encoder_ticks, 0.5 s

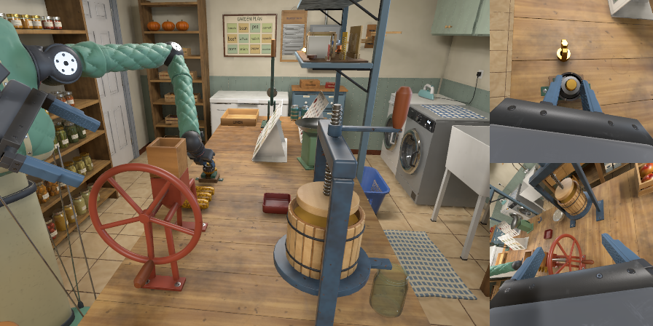R joints 77 54 -67 116 -93 50 32, 782 -112 486, 42 69 -59, 58 -70 -41, 110. L joints 9 94 -54 126 -140 87 152, 379 681 82, -12 65 -75, 98 17 0, 35. Torso joints 882. Base. Camera 1234 -357 650, -49 78 -39, 85 53 -1
2926,2660,1285,3362,989,2618,2415,110,2149,3113,1436,3479,450,3043,3772,35,882,0,0,2048

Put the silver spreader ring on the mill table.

2926,2660,1285,3363,989,2618,2415,110,2158,3138,1444,3496,472,3044,3766,0,882,0,0,2048
